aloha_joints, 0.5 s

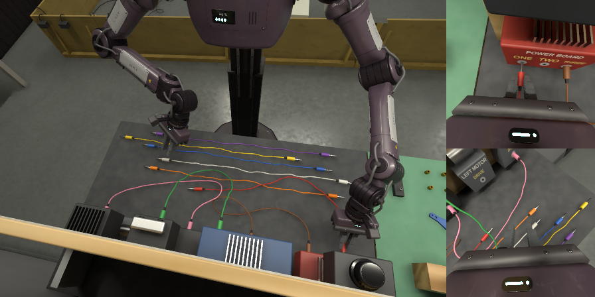R joints 11 50 -57 125 9 -93 93, 402 -215 987, 44 -37 -82, -64 -76 0, 24. L joints 16 42 -17 71 -36 -30 55, 607 404 908, 57 0 -82, 0 -100 0, 13. Torso joints 895. Base. Camera 732 104 1731, -43 -15 -89, -18 98 -7
[0.277, 0.731, -0.305, 1.245, -0.622, -0.527, 0.957, 0.12, 0.197, 0.872, -1.002, 2.176, 0.166, -1.631, 1.624, 0.22, 0.895, 0.000, 0.000, 0.000]

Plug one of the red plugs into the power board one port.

[0.401, 0.672, -0.343, 1.099, -0.619, -0.522, 0.895, 0.00, 0.195, 0.864, -0.995, 2.169, 0.166, -1.631, 1.615, 0.22, 0.895, 0.000, 0.000, 0.000]
